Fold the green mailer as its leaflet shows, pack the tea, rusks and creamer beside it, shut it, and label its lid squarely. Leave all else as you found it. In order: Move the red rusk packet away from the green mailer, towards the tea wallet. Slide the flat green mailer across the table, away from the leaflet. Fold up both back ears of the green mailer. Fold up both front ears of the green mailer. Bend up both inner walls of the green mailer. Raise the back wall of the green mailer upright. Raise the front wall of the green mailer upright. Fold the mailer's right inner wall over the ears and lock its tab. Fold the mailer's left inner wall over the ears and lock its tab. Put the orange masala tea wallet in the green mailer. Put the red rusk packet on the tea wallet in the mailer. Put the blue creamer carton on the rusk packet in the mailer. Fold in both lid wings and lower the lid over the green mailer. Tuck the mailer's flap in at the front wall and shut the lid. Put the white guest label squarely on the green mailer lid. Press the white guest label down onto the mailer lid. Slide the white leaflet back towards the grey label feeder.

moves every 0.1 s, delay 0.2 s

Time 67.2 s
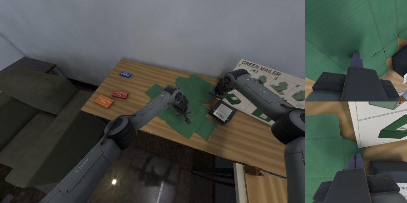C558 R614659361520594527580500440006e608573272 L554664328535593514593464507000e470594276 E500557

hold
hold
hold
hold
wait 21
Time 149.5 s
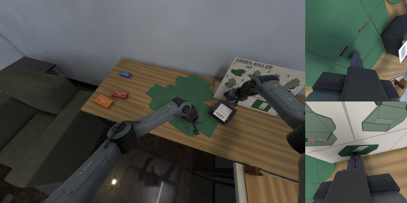C558 R643658357516593533589501455007e617574264 L573664314550585513586451486000e471600274 E500557

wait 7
R507505502
hold
hold
hold
hold
hold
hold
R507505502
hold
hold
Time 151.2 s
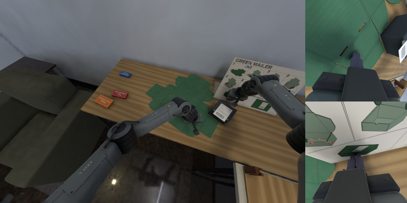C558 R643658358516593533589501455007e617574265 L573664314550585513586451486000e471600274 E500557

hold
hold
hold
hold
R507505502
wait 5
R507505503
hold
hold
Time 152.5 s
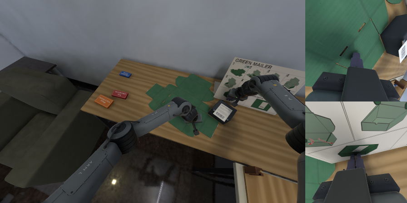C558 R643658358516593533589501455007e617574265 L573664314550585513586451486000e471600274 E500557

hold
hold
hold
hold
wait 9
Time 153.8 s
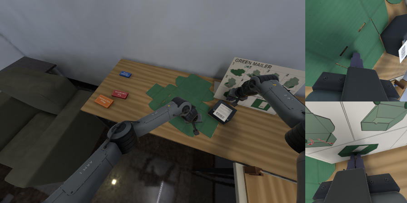C558 R643658358516593533589500455007e616574265 L573664314550585513586451486000e471600274 E500557

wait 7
R507505503
hold
hold
hold
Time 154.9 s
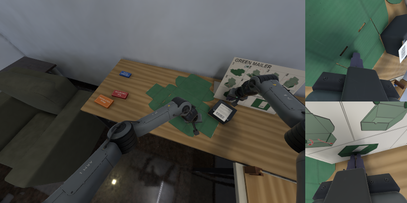C558 R643658358516593533589500455007e616574265 L573664314550585513586451486000e471600274 E500557

hold
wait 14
R506505503
hold
hold
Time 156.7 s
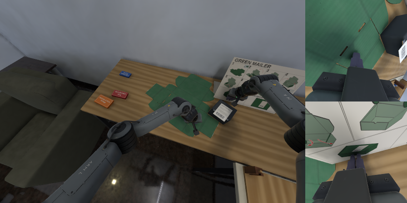C558 R643658358516593533589500455007e616574266 L573664314550585513586452486000e471600274 E500557

hold
hold
hold
hold
hold
R507505503
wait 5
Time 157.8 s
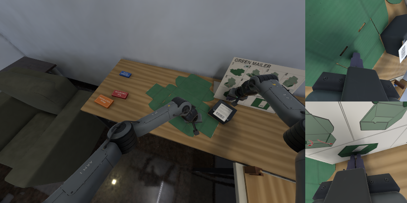C558 R643658358516593533589500455007e616574266 L573664314550585513586451486000e471600274 E500557

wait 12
R507505503
hold
hold
hold
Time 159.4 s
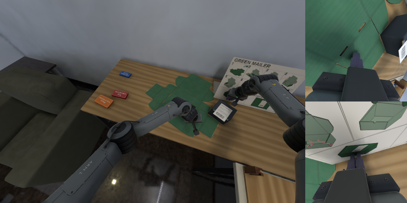C558 R643658358516593533589500455007e615574266 L573664314550585513586451486000e471600274 E500557

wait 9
R507505503
hold
hold
hold
hold
hold
hold
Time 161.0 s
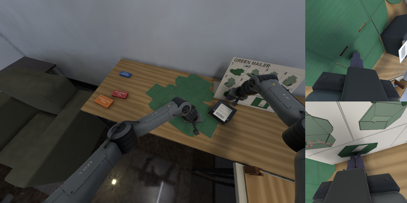C558 R643658359516593533589500455007e615574266 L573664314550585513586451486000e471600274 E500557

hold
hold
hold
hold
R507505503
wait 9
R507505503
hold
hold
hold
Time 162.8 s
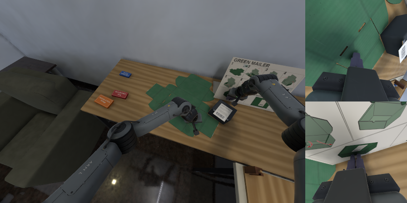C558 R643658359516593533589501455007e615574266 L573664314550585513586451486000e471600274 E500557

hold
hold
hold
hold
hold
R507505503
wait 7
R507505503
hold
hold
hold
hold
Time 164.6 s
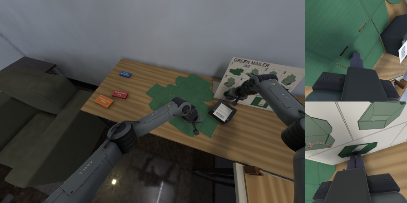C558 R643658359516593533589500455007e615574267 L573664314550585513586451486000e471600274 E500557

hold
hold
R507505503
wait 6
R507505503
hold
hold
hold
hold
hold
R507505503
hold
hold
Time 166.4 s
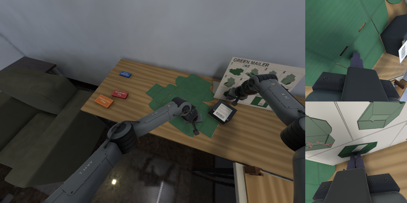C558 R644658359516593533589500455007e614574267 L573664314550585513586451486000e471600274 E500557

hold
hold
hold
hold
R507505503
hold
hold
hold
hold
hold
R507505503
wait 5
R507505503
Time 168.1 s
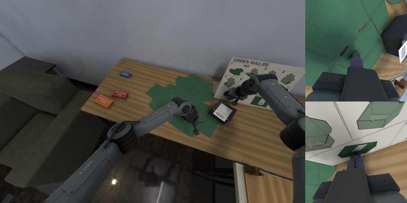C558 R644658359516593533589500455007e614574267 L573664314550585513586451486000e471600274 E500557

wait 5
R507505503
hold
hold
hold
hold
R507505504
hold
hold
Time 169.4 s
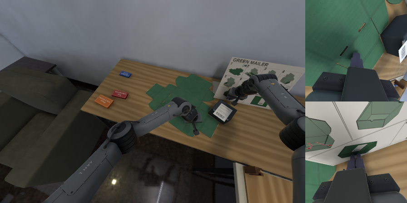C558 R644658359516593532589500455007e614574268 L573664314550585513586451486000e471600274 E500557

hold
hold
hold
hold
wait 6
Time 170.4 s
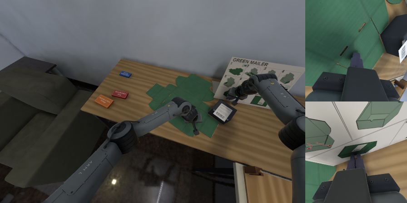C558 R644658360516593532590500455007e613575268 L573664314550585513586451486000e471600274 E500557

hold
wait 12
R507505504
hold
hold
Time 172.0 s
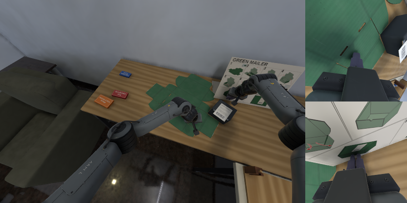C558 R644658360516593532589500455007e613575268 L573664314550585513586451486000e471600274 E500557

hold
hold
hold
hold
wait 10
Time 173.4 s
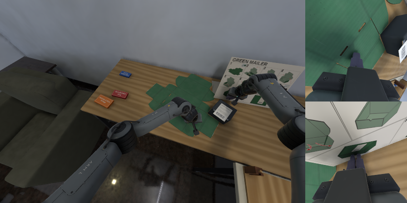C558 R644658360516593532589500455007e613575268 L573664314550585513586451486000e471600274 E500557

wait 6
R507505504
hold
hold
hold
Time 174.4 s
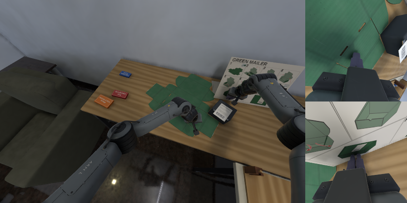C558 R644658360516593532590500455007e612575268 L573664314550585513586451486000e471600274 E500557

hold
hold
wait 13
R507505504
hold
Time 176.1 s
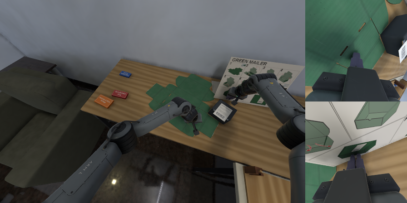C558 R644658360516593532589500455007e612575268 L573664314550585513586451486000e471600274 E500557

hold
hold
hold
hold
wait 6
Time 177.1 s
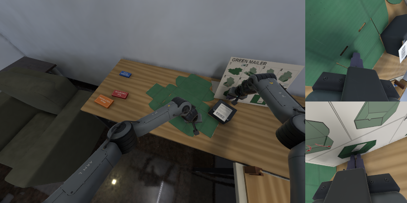C558 R644658360516593532589500455007e612575269 L573664314550585513586451486000e471600274 E500557

hold
hold
hold
hold
R507505504
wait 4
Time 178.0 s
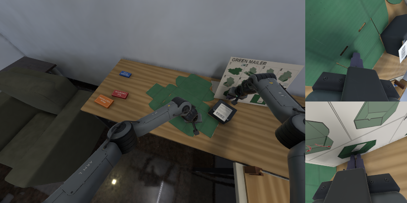C558 R644658360516593532589500455007e612575269 L573664314550585513586451486000e471600274 E500557

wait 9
R507505504
hold
hold
hold
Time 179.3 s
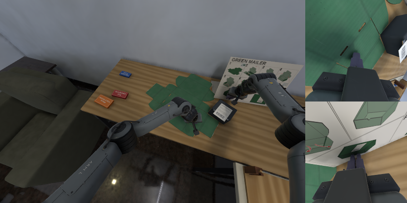C558 R644658360516593532589500455007e611575269 L573664314550585513586451486000e471600274 E500557

hold
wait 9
R507505504
hold
hold
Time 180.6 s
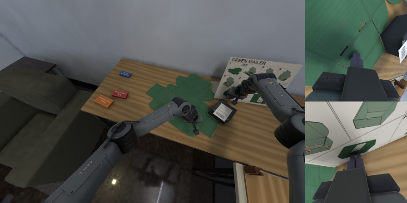C558 R644658361516593532589501455007e611575269 L573664314550585513586451486000e471600274 E500557

hold
hold
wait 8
R508505504
hold
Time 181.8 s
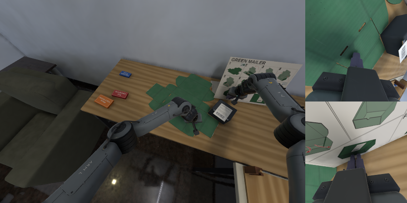C558 R644658361516593532589501455007e611575269 L573664314550585513586451486000e471600274 E500557

hold
hold
hold
hold
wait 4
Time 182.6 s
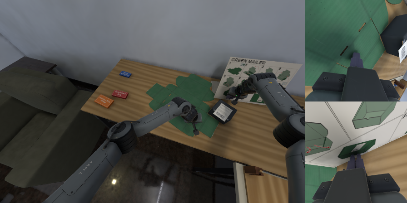C558 R644658361515593532590501455007e611575270 L573664314550585513586451486000e471600274 E500557

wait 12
R508505505
hold
hold
hold
hold
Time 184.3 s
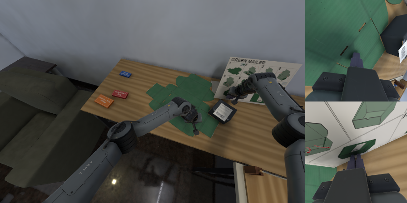C558 R644658361515594532590501456007e610575270 L573664314550585513586451486000e471600274 E500557

hold
R507505504 L491513496
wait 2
R506504504 L492513497
hold
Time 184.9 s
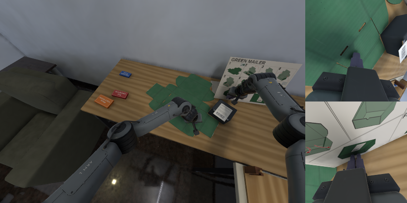C558 R644658361515593532589501455007e611575270 L573664314550585513586452486000e471600274 E500557

R505504504
R505504503
R505503503 L493513497
R504503503
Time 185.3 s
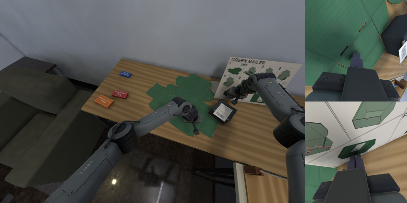C558 R644658361516593532589500455007e611575269 L573664314550586513587452486000e471599274 E500557

hold
R504503502
R503503502 L494512498
R503502502
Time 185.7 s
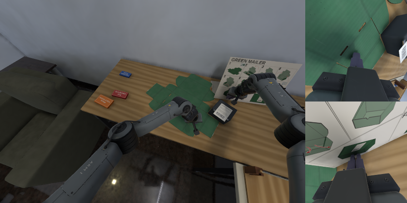C558 R644658361516593532589500455007e612575269 L573664314550586513587452486000e472599274 E500557

hold
R502502502
hold
hold
hold
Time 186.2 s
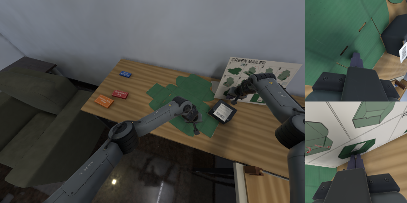C558 R644658361517593533589500454006e612575269 L573664314549586512587453486000e472599273 E500557

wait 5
L495512498
hold
hold
hold
hold
R502502501
hold
hold
hold
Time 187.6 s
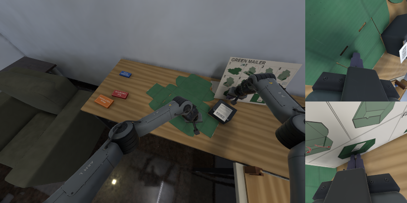C558 R644658361517593533589500454006e612575269 L573664314549586512587453486000e473598273 E500557

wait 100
R502502503
hold
hold
hold
hold
hold
hold
hold
hold
hold
hold
hold
hold
hold
hold
hold
hold
hold
hold
hold
hold
hold
hold
hold
hold
hold
hold
hold
hold
hold
hold
hold
hold
hold
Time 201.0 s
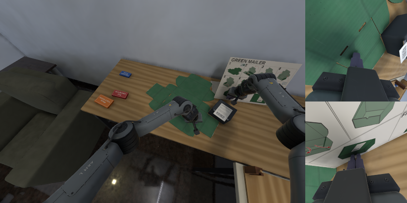C558 R644658360517593532589500454006e612575269 L573664314549586512587453486000e473598273 E500557

hold
hold
hold
hold
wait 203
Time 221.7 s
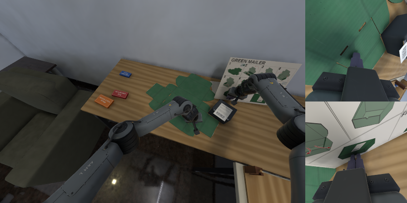C558 R644658360517593532589499454006e613575269 L573664315549586513587453486000e473598274 E500557

hold
hold
hold
hold
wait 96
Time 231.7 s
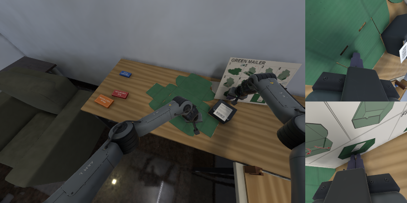C558 R644658359517593531589499454006e613574269 L573664315549586513587453486000e473598274 E500557

hold
hold
hold
hold
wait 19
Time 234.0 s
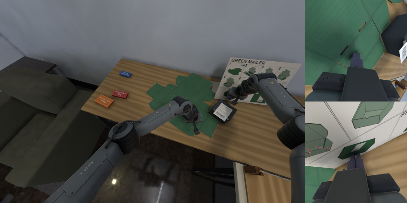C558 R644658359517593531589499454006e613574269 L573664315549586513587453486000e473598274 E500557

hold
hold
hold
hold
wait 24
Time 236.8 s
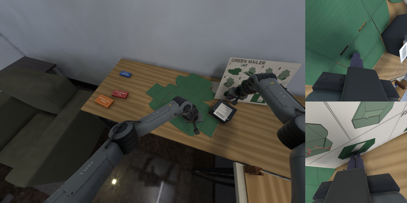C558 R644658359517593531589499454006e613574269 L573664315549586513587453486000e472598274 E500557

hold
hold
hold
hold
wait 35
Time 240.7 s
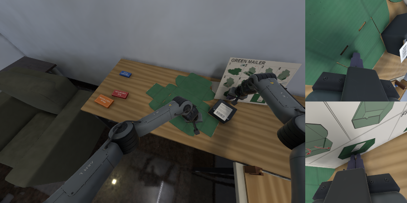C558 R644658359517594531589499454006e613574269 L573664315549586513587452486000e472598274 E500557

hold
hold
hold
hold
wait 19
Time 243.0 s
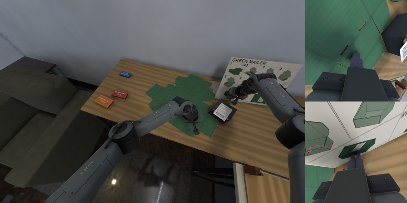C558 R645658360518593532589499453005e612575269 L573664314549586512587453486000e472599273 E500557

hold
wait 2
R494494495e513490491 L493504500
R491486489 L491495502
R492481484 L487488507
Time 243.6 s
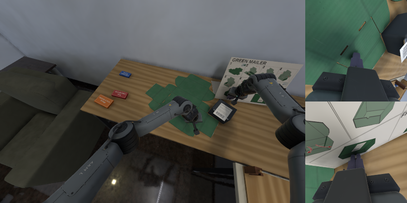C558 R645657360519593533588499453006e614573267 L573664314549587512587453486000e472598274 E500557

R493477485 L485484510
R494473487 L481483514
R494472488 L478483515
R494472489 L475484516
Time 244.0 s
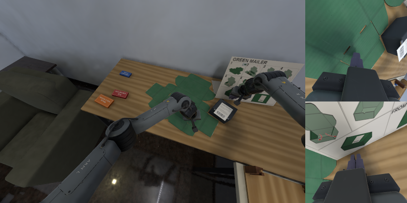C558 R642648354518592533589499454006e624566258 L568658317547587512588454486000e468596277 E500557

R493473490 L476486515e481491509
R496484493 L485492509
R499496498
hold
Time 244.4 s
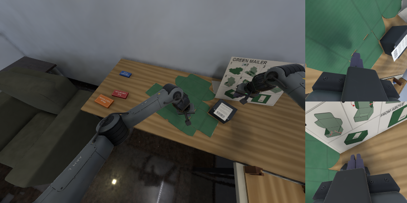C558 R639635350518592534589500454006e628562253 L557651324547587512588454486000e460593280 E500557

hold
hold
hold
hold
